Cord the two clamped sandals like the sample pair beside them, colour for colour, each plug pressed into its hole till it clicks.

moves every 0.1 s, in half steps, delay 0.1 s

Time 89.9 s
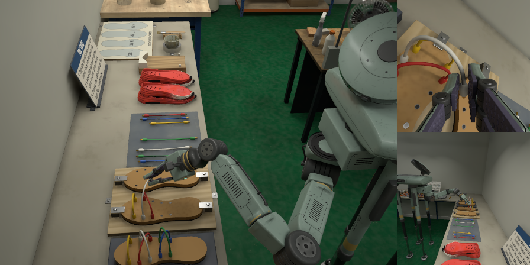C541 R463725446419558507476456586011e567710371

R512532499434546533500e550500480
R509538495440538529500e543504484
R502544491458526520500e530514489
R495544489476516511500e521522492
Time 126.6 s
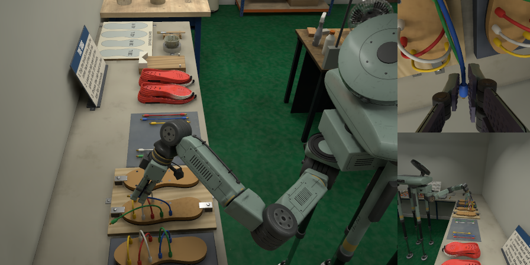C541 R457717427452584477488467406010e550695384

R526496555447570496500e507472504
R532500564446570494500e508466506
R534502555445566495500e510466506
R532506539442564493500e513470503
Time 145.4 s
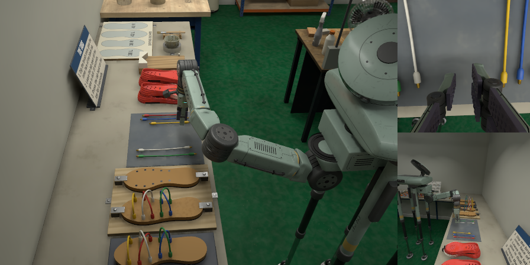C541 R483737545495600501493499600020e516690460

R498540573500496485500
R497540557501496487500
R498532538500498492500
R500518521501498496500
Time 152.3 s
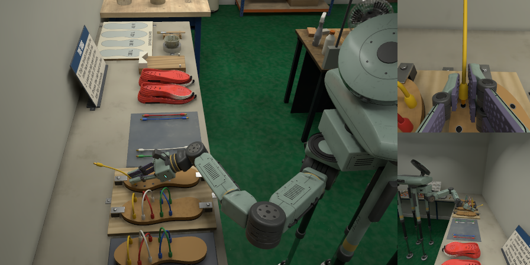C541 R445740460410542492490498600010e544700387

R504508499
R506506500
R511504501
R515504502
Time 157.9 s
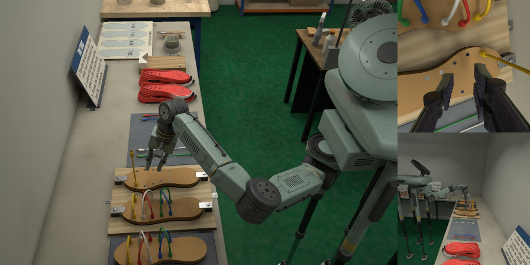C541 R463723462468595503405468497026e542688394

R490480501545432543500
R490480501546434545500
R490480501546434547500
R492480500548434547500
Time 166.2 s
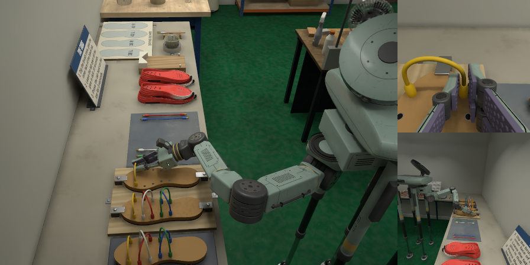C541 R445743477409541492491499600010e533693401

R499504498
R499500498
R499498498
hold
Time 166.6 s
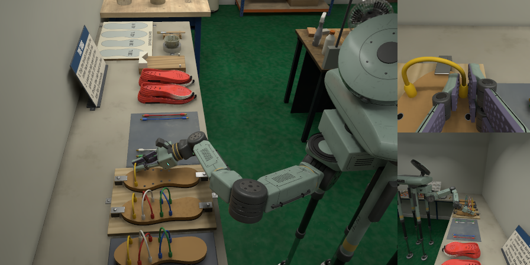C541 R445743477410542492491499600010e533692401

hold
R499498498500500500510
hold
hold
hold
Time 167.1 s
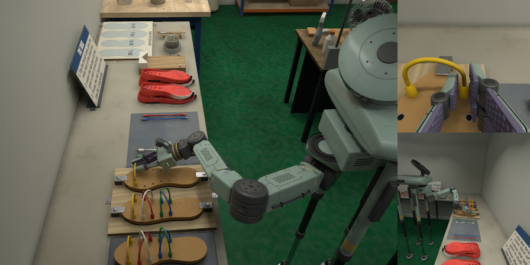C541 R445742477410542492491499600020e533692401

R506498500499500498500
R519494501500500492500
R532486503501500483500e509490495
R543480511503498472500e506500492
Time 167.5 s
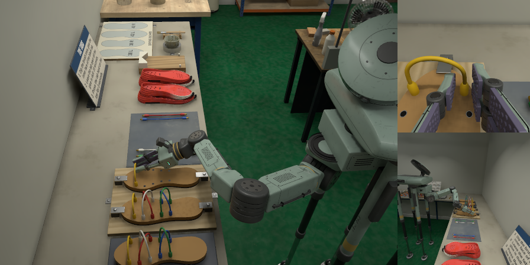C541 R448741477412546492491499600020e535690400

R543478529503500460497
R532476553503500451500
R524478578505500451500
R522488595505500457500
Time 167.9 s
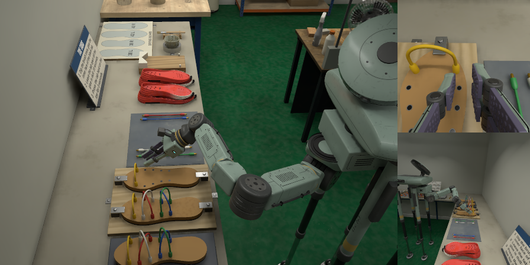C541 R456736485430571493490500600020e531687408

R524496601503500466500
R524500601501500475500e461496590
R525502599502500477500e467498590
R525500599502500477500e471504589
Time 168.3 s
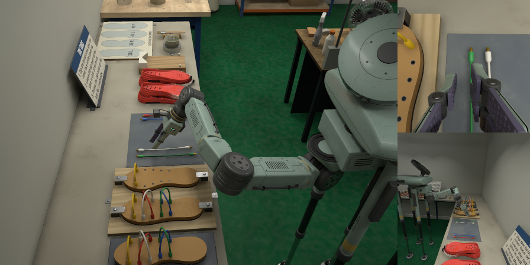C541 R461735508449586495490500600017e521686428

R526500601504500476500e474508592
R525502599502500479500e479512595
R528502600502500477500e485512602
R528502600502500477500e492514604
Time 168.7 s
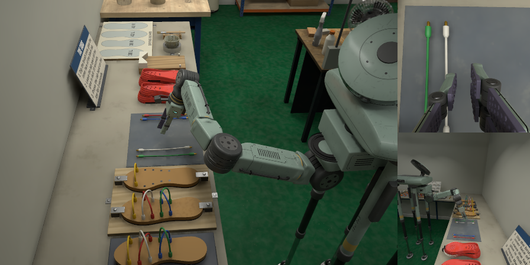C541 R467735530466594496490500599017e516688449

R526500601504500478500e498514604
R525502599504502478500e504516605
R524506595502502479500e512518609
R526514594502500477500e521522612
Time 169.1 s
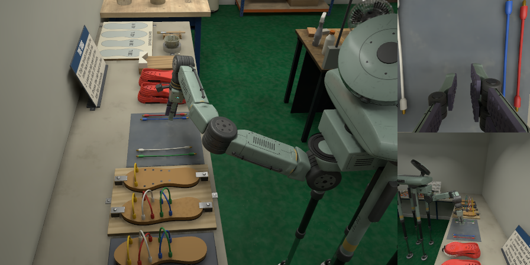C541 R473736552483599499490500600017e517692474

R523526583502500477500e527526603
R517538570502500479500
R514540556503500482500
R511532539503500487500
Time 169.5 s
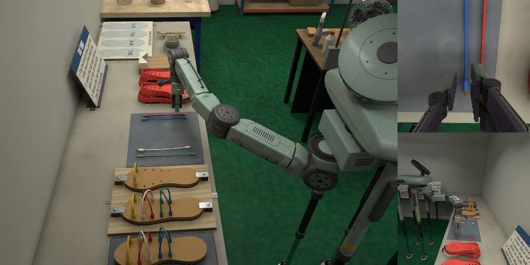C541 R477742569501600500491501600017e524699495

R505518519502498493500
R502508508
hold
hold
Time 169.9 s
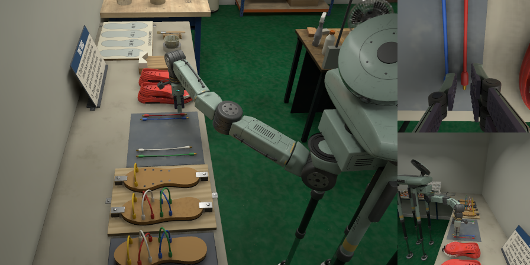C541 R479746573506600501490500599017e525700499

hold
hold
R498518501
R499534502500502500500
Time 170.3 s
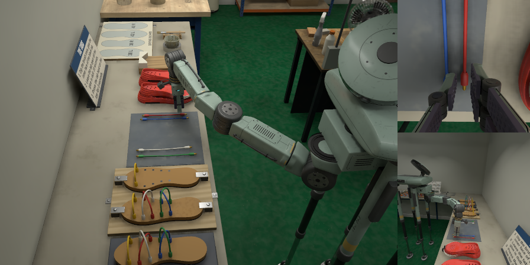C541 R478747573506600501490500599017e525701499

R499538502
R500530500
R500516500
hold
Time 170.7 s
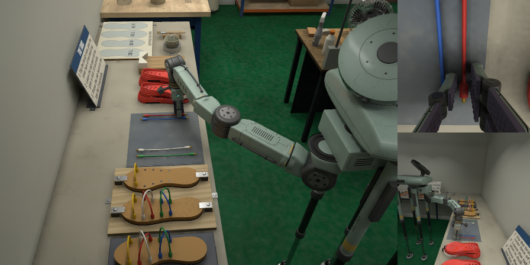C541 R478753573506600501491500600017e524704498

hold
R500500500500500500482
hold
hold
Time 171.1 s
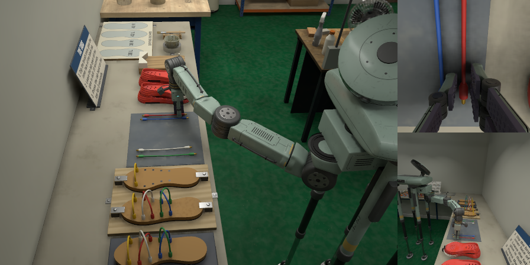C541 R478753573506600501491500600012e524704498

hold
hold
hold
hold
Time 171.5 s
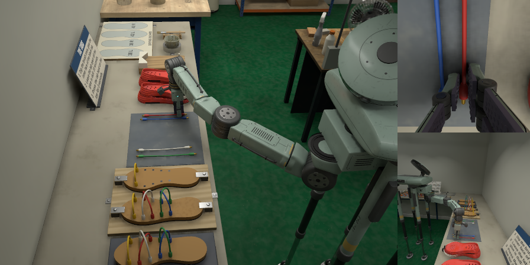C541 R478753573506600501491500600011e524704498

hold
R499488498
R501474498499500502500
R499456496498500515500
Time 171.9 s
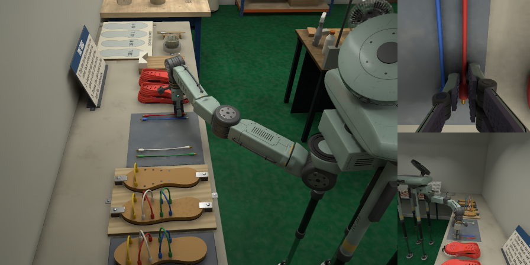C541 R478751573505600500491500600010e524703498

R497442497498500530500e489454461
R494436493497500549500e487438447
R492432488494500566500
R489434470494500574500
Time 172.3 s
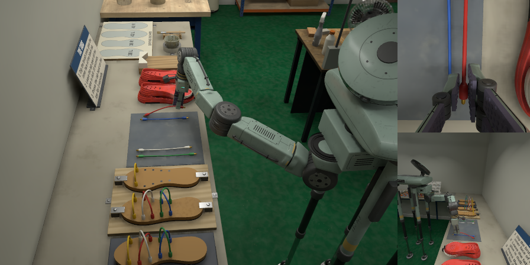C541 R477737571470595497491500600010e522691487

R484440450493500572500
R479444423491500573500e490466418
R476448405492500569500e484488411
R475462395496500553500e483496401
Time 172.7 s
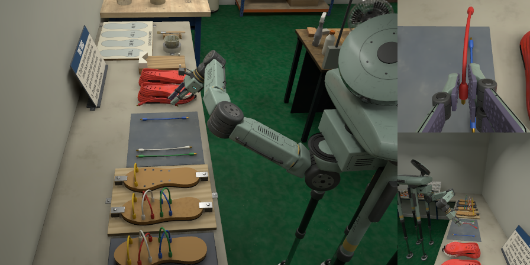C541 R473725556425565493491500600010e520683469

R475476389497500534500e486506396
R476488384497498519500
R475498382498498509500
R475500380499498504500e509510383
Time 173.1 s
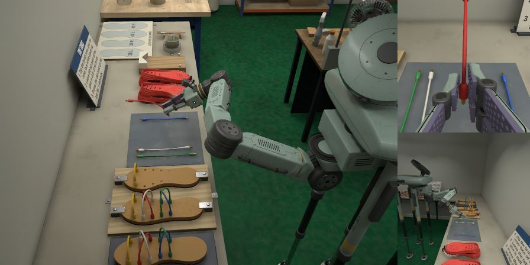C541 R468721531414550493491499600010e519683445

R475502380499500502500e511530383
R475502380499500502500e522528384
R475500382499498504500
R475498382500498506500
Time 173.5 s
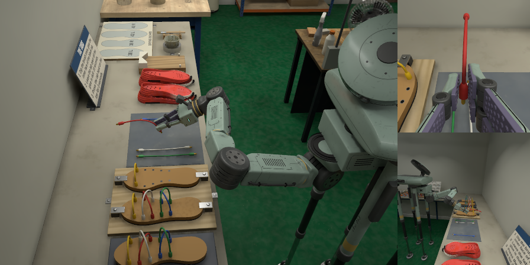C541 R462721505412548492491499600010e524687419

R475500382500500506500
R475502382499500504500
R477502382499500504500e569512404
R478508392501498504500e568514415
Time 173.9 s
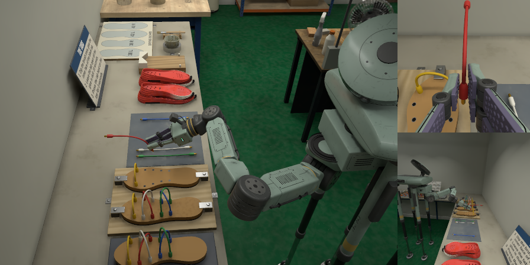C541 R457722479411544492491499600010e538690397

R479518402501498504500
R481540418
R483556440501500502500
R486560464
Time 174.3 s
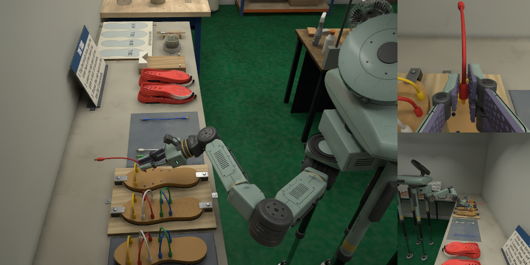C541 R453729461410542492490498600010e548697385

R489552484
R493536498
R497520505
R499508504
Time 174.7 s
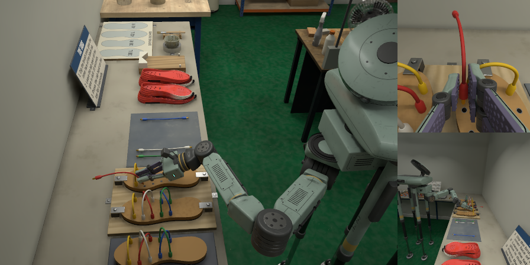C541 R452738459410542492490498600010e548702384

hold
R500500500
hold
hold
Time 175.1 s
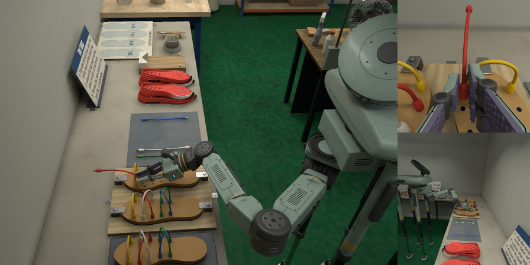C541 R452738460410542492490498600010e547703384

hold
hold
hold
hold
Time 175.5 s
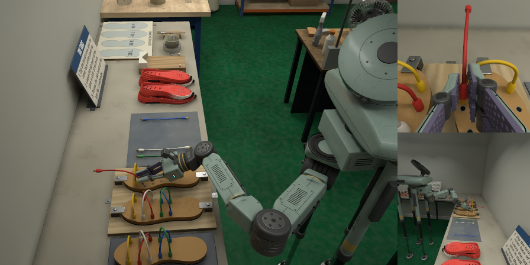C541 R452738460410542492490498600010e547703384

R502504499
R504510499
R502512499
R502510499
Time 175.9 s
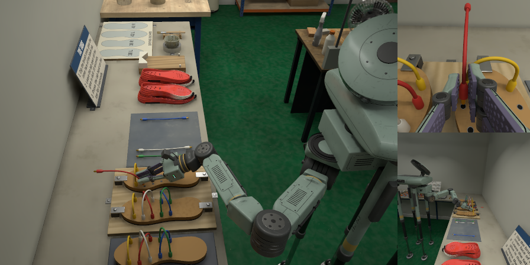C541 R452740459410542492490498600010e547704384

R502508499
R504508499
R506506500
R513504501
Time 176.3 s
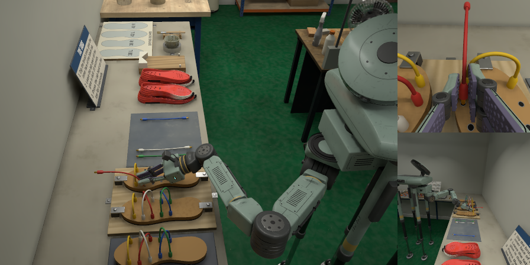C541 R453740459409541492491498600010e547705383

R517504501
R516506500
hold
R502506499
